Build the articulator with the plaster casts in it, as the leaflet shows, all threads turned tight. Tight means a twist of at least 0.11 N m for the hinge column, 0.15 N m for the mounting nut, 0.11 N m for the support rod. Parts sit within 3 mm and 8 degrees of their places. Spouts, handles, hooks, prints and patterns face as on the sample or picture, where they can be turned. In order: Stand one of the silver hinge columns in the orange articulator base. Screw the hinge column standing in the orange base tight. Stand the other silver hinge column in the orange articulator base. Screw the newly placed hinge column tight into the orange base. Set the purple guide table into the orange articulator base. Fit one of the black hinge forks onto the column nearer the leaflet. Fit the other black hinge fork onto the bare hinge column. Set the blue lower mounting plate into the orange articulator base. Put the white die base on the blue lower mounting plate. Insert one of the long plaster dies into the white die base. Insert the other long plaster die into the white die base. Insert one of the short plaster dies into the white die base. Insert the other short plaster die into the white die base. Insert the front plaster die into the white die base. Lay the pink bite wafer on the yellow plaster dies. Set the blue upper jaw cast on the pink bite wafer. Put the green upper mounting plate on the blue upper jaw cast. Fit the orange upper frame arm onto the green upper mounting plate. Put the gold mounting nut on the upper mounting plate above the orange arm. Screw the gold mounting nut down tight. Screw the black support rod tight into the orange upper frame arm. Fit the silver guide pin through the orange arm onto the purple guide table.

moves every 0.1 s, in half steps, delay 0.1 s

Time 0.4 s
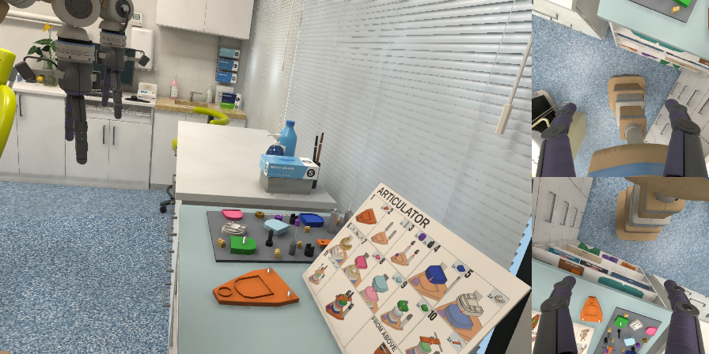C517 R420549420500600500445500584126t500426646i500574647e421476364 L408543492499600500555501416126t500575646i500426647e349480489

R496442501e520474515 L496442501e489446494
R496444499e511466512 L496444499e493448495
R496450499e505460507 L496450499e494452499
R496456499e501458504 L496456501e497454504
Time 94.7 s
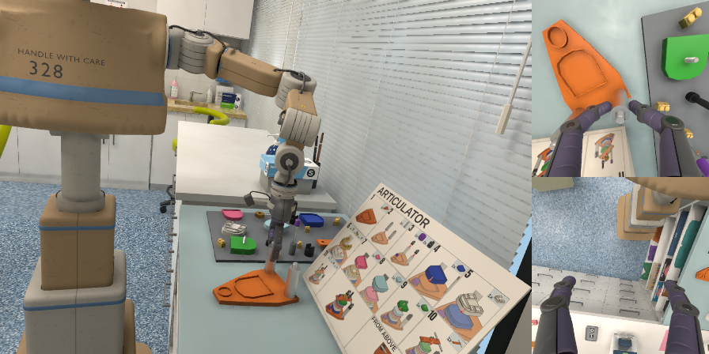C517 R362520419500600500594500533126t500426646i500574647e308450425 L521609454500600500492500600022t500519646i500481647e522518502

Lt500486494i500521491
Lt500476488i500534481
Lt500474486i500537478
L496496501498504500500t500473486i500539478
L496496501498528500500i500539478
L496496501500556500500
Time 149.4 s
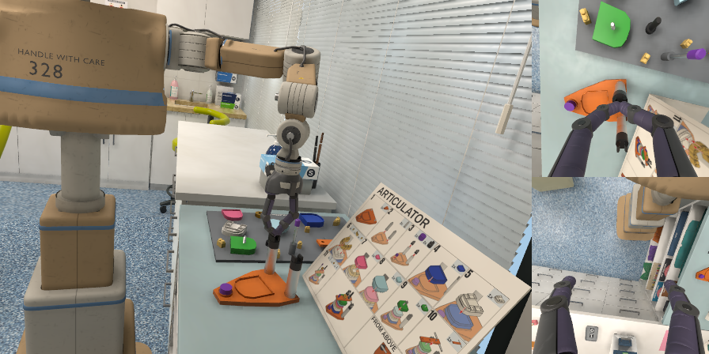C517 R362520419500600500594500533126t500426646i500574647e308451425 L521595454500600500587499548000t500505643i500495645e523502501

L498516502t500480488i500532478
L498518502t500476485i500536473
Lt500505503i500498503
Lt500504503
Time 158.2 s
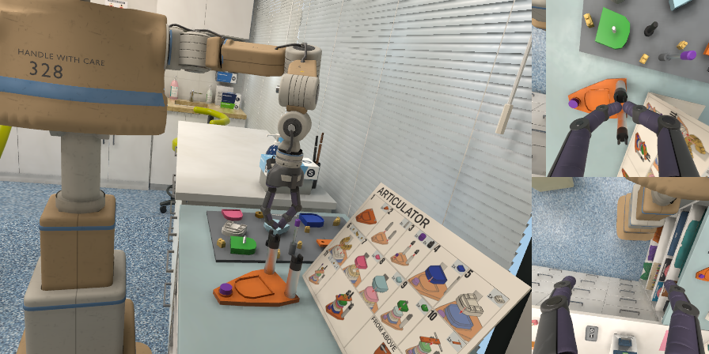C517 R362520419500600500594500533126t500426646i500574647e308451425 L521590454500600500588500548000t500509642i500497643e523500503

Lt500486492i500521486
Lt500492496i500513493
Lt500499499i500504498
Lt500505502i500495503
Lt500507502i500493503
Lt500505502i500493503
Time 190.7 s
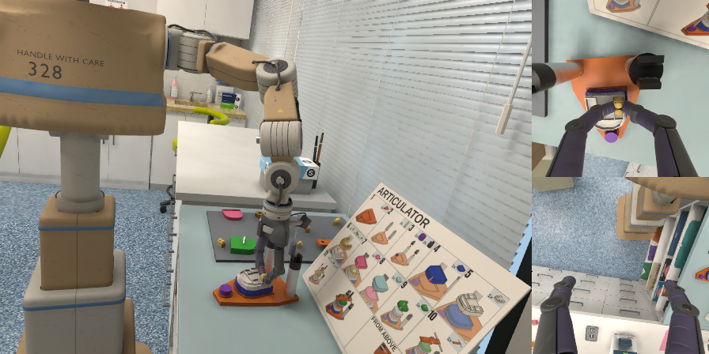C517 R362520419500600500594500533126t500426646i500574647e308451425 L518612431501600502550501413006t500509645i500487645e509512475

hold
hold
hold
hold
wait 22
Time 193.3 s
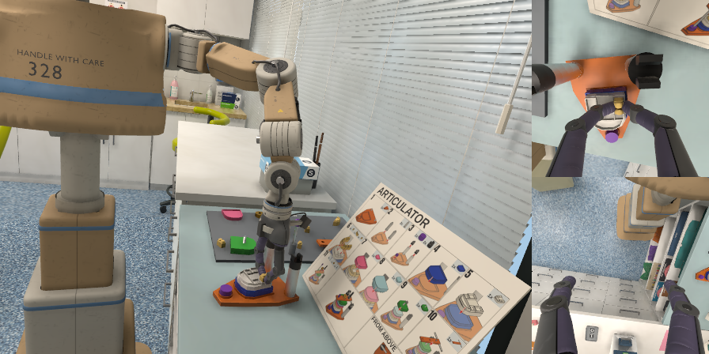C517 R362520419500600500594500533126t500426646i500574647e308451425 L518612431501600502550501413006t500509645i500487645e509512475

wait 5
Lt500475486i500539475
L497502504t500488494i500521490
L498498502t500501500i500501500
L498496502t500502500i500498500
L498494502t500504500i500496500
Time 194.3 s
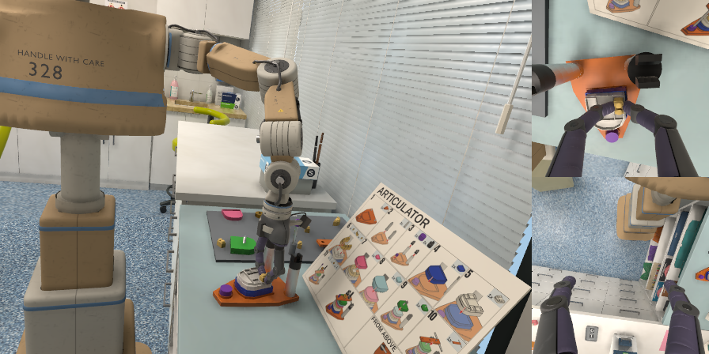C517 R362520418500600500594500533126t500426646i500574647e308451425 L518612431501600502549501413008t500510645i500486645e509512476

L497484504t500513500i500490500
L497470506498504500500t500514500i500488500
L492454511498516500500t500510501i500492501
L487446520500530502500i500498501e514454518
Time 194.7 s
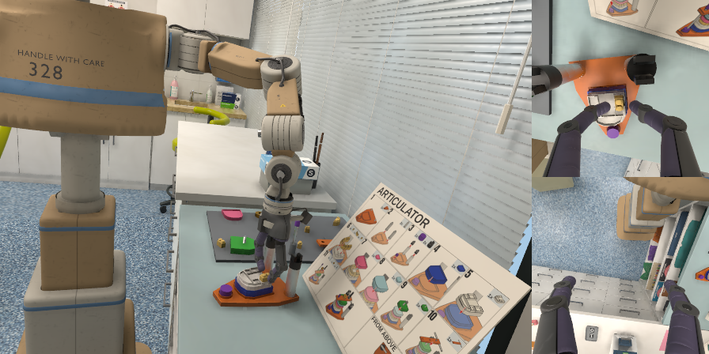C517 R362520418500600500594500533126t500426646i500574647e308451425 L518608432501600501547501412031t500523645i500476646e511510477

L480448530499546504500e519454525
L475458537499560504500
L472470541499570504500
L472478543501572506500
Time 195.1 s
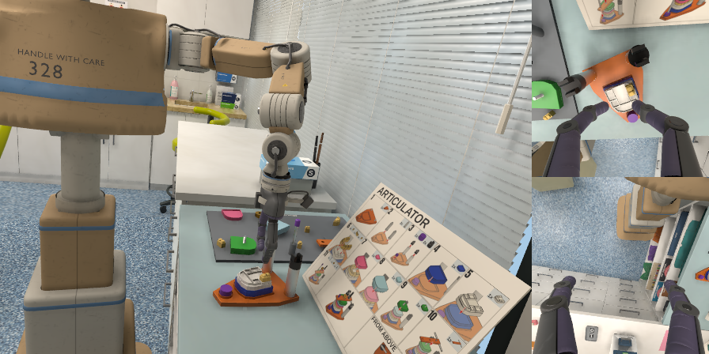C517 R362520419500600500594500533126t500426646i500574647e308451425 L515599436500600500520500402033t500525646i500475647e515501483

L472484545501574506500
L472490543501572506500
L472494543503574506500e511498520
L472496543503574506500e508502515
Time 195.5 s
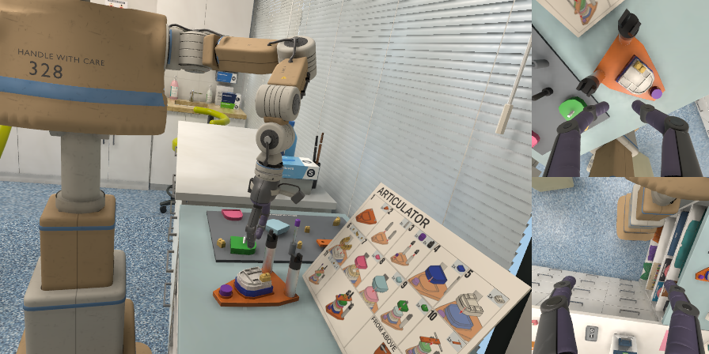C517 R362520419500600500594500533126t500426646i500574647e308451425 L509596446496600502463500407033t500525646i500476647e518498490

L472500543503574504500e505504511
L472502543503572504500e501496504
L470504542505572505500e498498498
L470504542506574503500e502508500
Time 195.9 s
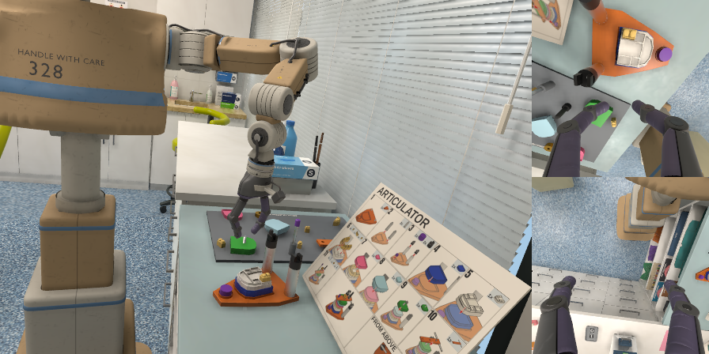C517 R362520419500600500594500533126t500426646i500574647e308451425 L503597455495600507422500438033t500525646i500476647e520498493

L470508542506572503500
L472508543506572503500
L472512543506574501500
L470516542506574499500
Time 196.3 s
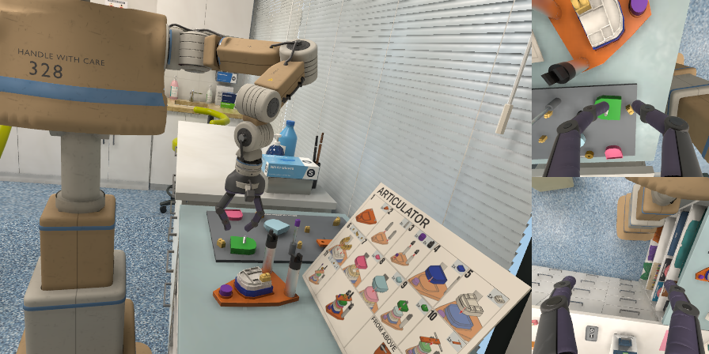C517 R362520419500600500594500533126t500426646i500574647e308451425 L498599463498599513401500485033t500525646i500476647e520499493

L470518542506572499500
L470520542506570499500
L470522540506568499500
L472528541506568499500
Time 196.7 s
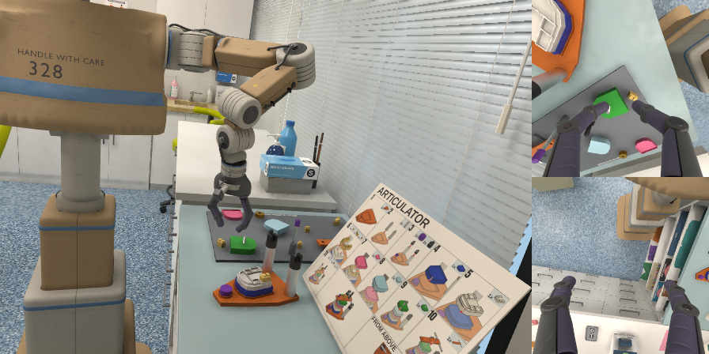C517 R362520419500600500594500533126t500426646i500574647e308451425 L492603472507599516407501536033t500525646i500476647e518501490

L475530535504558499500
L480532530502548498500e488538482
L487530520500532498500
L492524513500518500500
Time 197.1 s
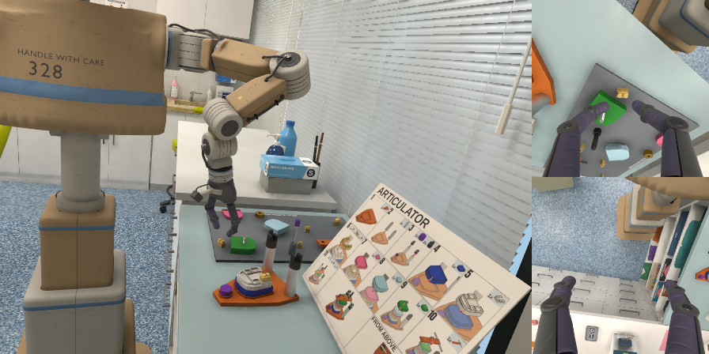C517 R362520419500600500594500533126t500426646i500574647e308451425 L488610478514598515427500569033t500525646i500476647e516507485

L495514507
hold
hold
hold
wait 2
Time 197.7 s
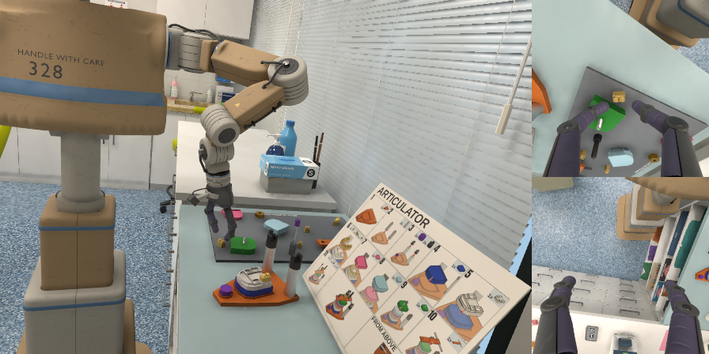C517 R362520419500600500594500533126t500426646i500574647e308451425 L488613479514598514431500572033t500525646i500476647e515510484

L500496500
hold
L500498500
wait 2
L499506504500500498500
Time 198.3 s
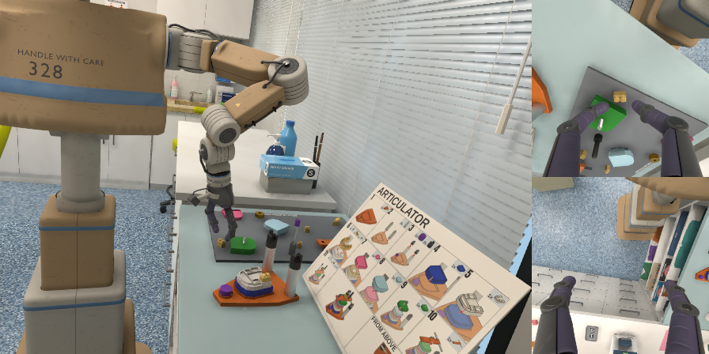C517 R362520419500600500594500533126t500426646i500574647e308451425 L488613479514598514431500572033t500525646i500476647e515510484

L501514504
L502520502
L500520502
L498518502
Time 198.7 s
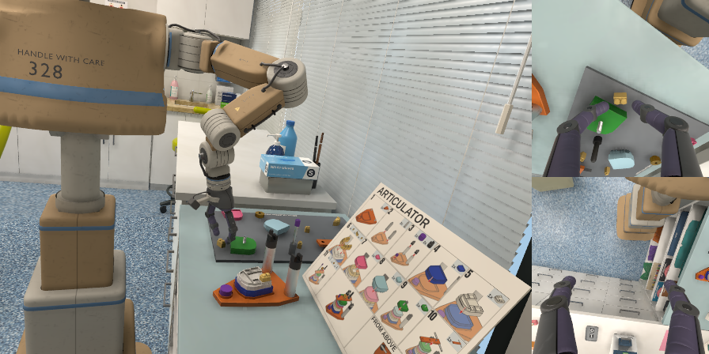C517 R362520419500600500594500533126t500426646i500574647e308451425 L489616479515598514431500572033t500525646i500476647e515512484

L498512502
hold
hold
hold
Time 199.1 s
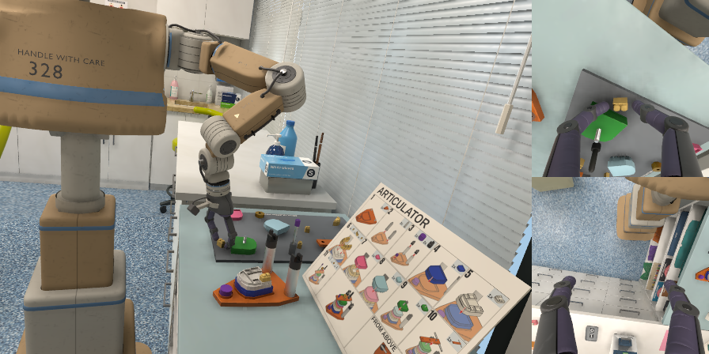C517 R362520419500600500594500533126t500426646i500574647e308451425 L489619479515598514431500572033t500525646i500476647e514514484

Lt500490500i500505500
hold
Lt500495500i500505500
Lt500496500i500505500
Li500505500
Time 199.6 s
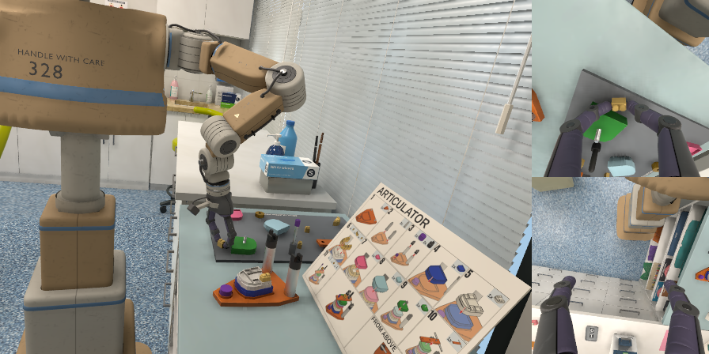C517 R362520419500600500594500533126t500426646i500574647e308451425 L489619479515598514431500572020t500517646i500480647e514514484

Lt500499500i500501500
Lt500489495i500517493
Lt500480490i500530485
L498498502t500478488i500533482
Lt500478489i500532483
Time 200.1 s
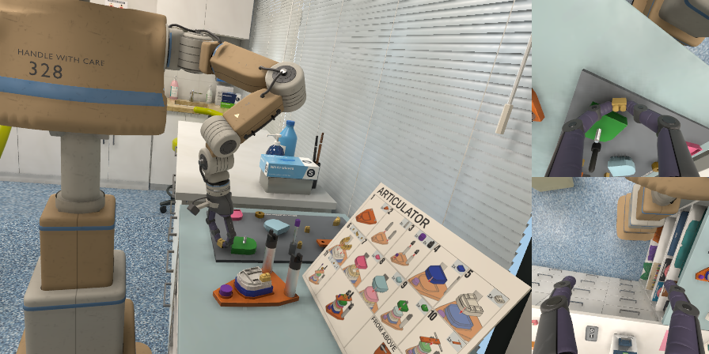C517 R362520419500600500594500533126t500426646i500574647e308451425 L489619479515598514431500572015t500515645i500483646e514514484

Li500533483
L498496502t500478489i500534481
L498488502i500535481
L498476500
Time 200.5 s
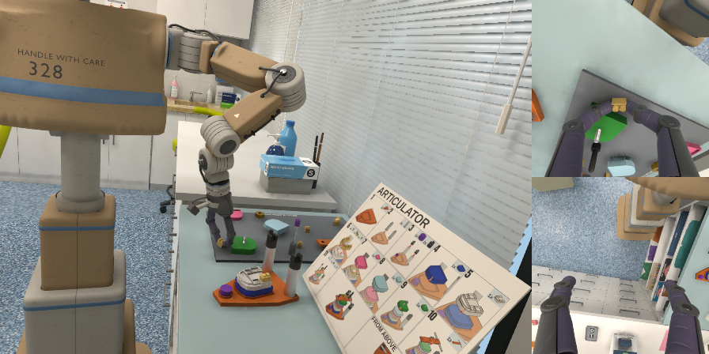C517 R362520419500600500594500533126t500426646i500574647e308451425 L489619479515598514431500572015t500514645i500483646e514514484

L495464489500492500500
L492450473500482500500
L488444452500470500500
L488446436502456498500
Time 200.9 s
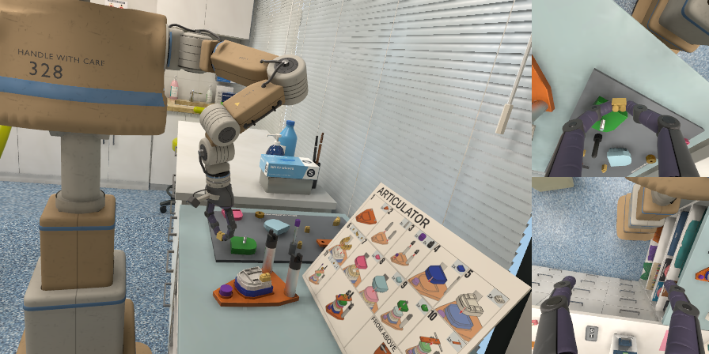C517 R362520419500600500594500533126t500426646i500574647e308451425 L488613477514598515427500568014t500514645i500483646e515510483

L494454427502446498500
L502460424500442500500
L514468425498438500500
L525474431498434500500
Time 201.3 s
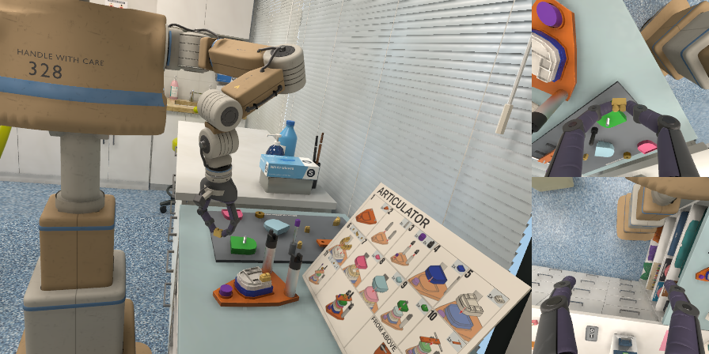C517 R362520418500600500594500533126t500426646i500574647e308451425 L487602460507598520406500534014t500514645i500483646e512504478

L539480439500434500500
L550486444500434500500
L561494454498436500500
L567500465498440498500
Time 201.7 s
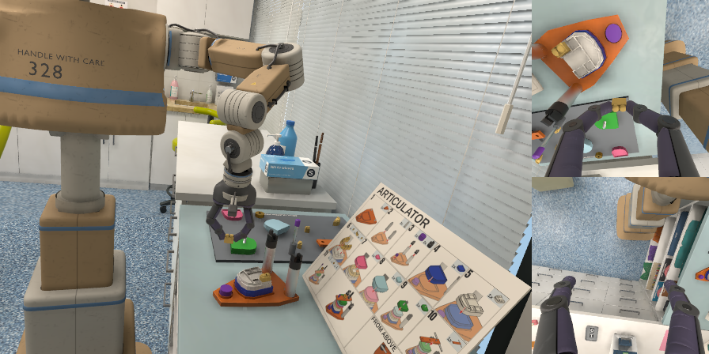C517 R362520419500600500594500533126t500426646i500574647e308451425 L496599447497598521401500488014t500514645i500483646e510503476

L570508473498444498500
L565516481498452498500
L550522489498466498500
L531522494500482498500
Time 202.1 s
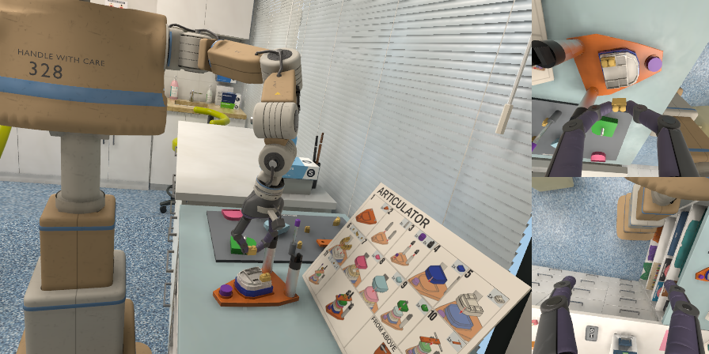C517 R362520419500600500594500533126t500426646i500574647e308451425 L508601442491598519411500455014t500514645i500483646e510506476

L514518500500492498500
hold
hold
hold
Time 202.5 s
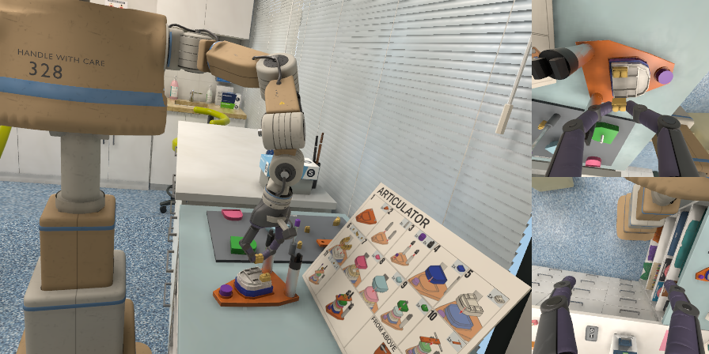C517 R362520418500600500594500533126t500426646i500574647e308451425 L512605441489598518415501447014t500514645i500483646e508509474

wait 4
L496496503
hold
hold
hold
L496506499498498498500
L494514499496498497500
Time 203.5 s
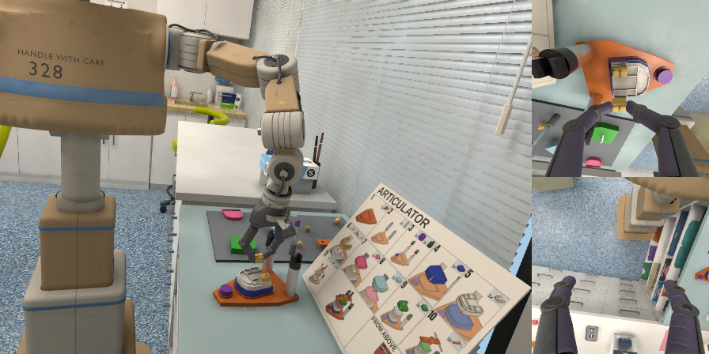C517 R362520419500600500594500533126t500426646i500574647e308451425 L512605441490598518415501447014t500514645i500483646e509509474

L494518501
L498518502
L498516502
L497510504
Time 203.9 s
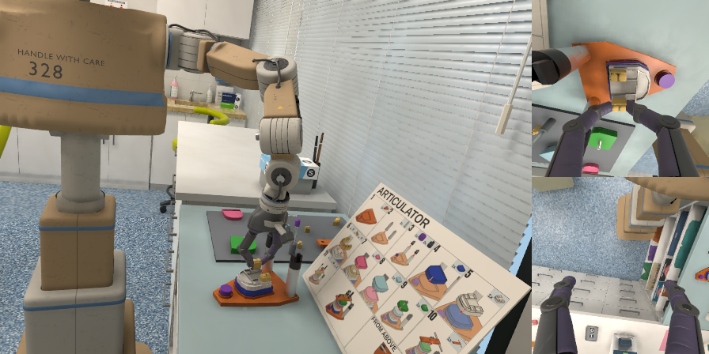C517 R362520419500600500594500533126t500426646i500574647e308451425 L512609441491598516416501447014t500514645i500483646e508511474

L497508504
L497510504
L498512502
L498512502
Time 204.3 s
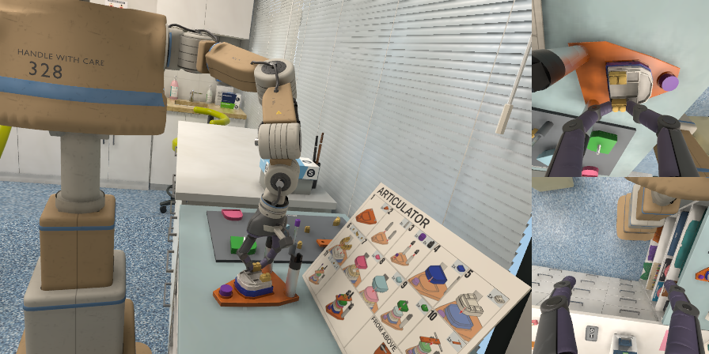C517 R362520419500600500594500533126t500426646i500574647e308451425 L512611441491598516416501446014t500514645i500483646e508513474

L497512504t500478489i500536479
Lt500476488i500539478
Lt500475487i500540476
Lt500475486i500541475
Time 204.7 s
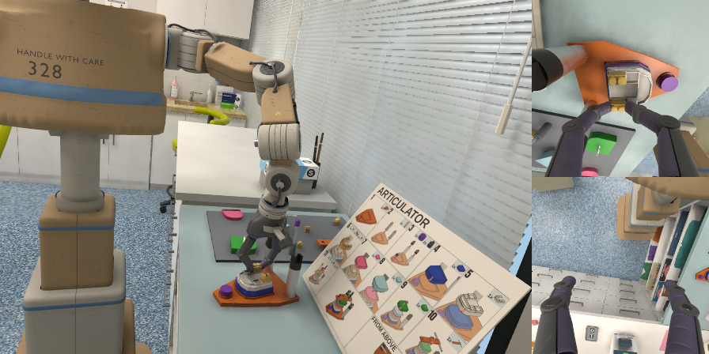C517 R362520419500600500594500533126t500426646i500574647e308451425 L512611440490598516416501446014t500513644i500482646e507513474

hold
hold
Lt500474486i500542474
hold
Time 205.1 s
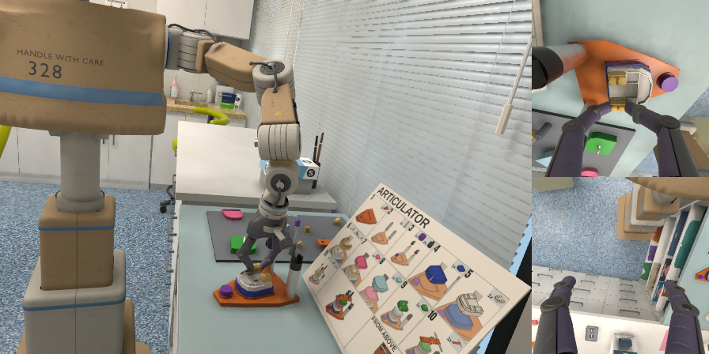C517 R362520419500600500594500533126t500426646i500574647e308451425 L512612440491598516416501446014t500512644i500482646e507513473

hold
hold
hold
hold
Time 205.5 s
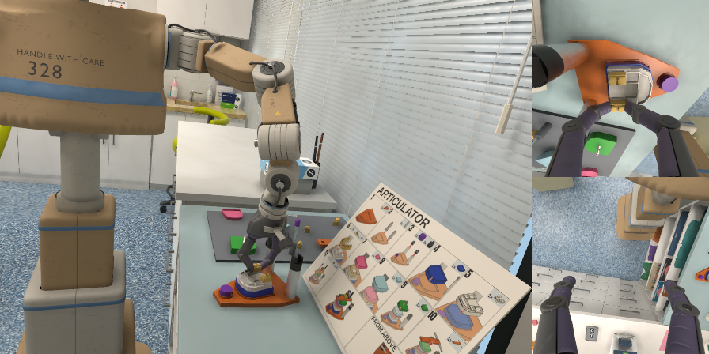C517 R362520419500600500594500533126t500426646i500574647e308451425 L512612440491598516416501446014t500512644i500482646e507513473

hold
hold
hold
hold
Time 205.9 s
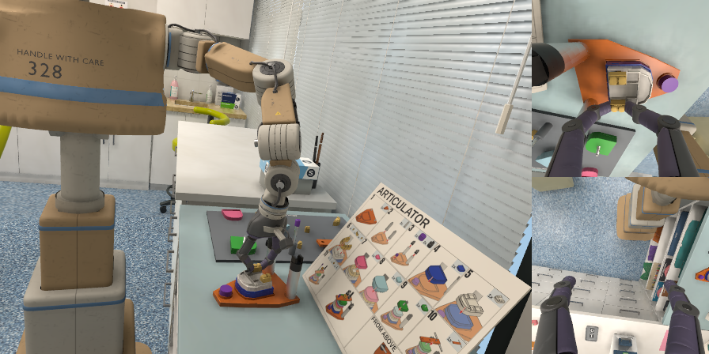C517 R362520418500600500594500533126t500426646i500574647e308451425 L512612440491598516416501446014t500512644i500482646e507513473

hold
hold
hold
hold
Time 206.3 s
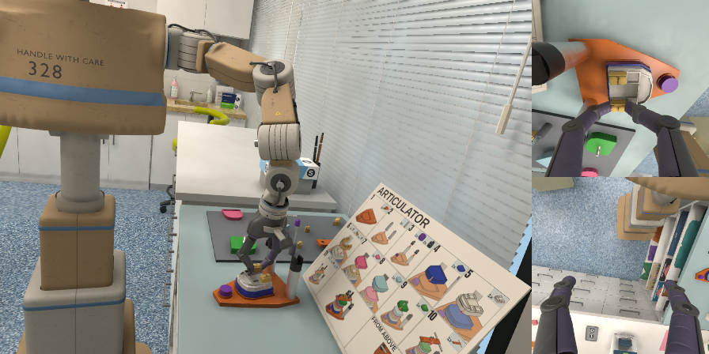C517 R362520419500600500594500533126t500426646i500574647e308451425 L512612440491598516416501446014t500512644i500482646e507513473

hold
hold
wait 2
L497512508500500498500
hold
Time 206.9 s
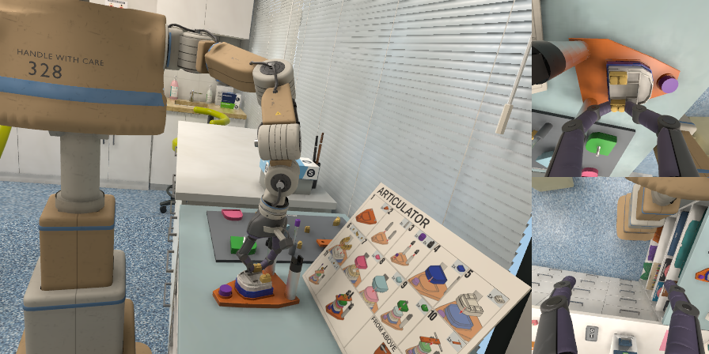C517 R362520419500600500594500533126t500426646i500574647e308451425 L512612440491598516415501447014t500512644i500482646e507513473

hold
hold
hold
hold
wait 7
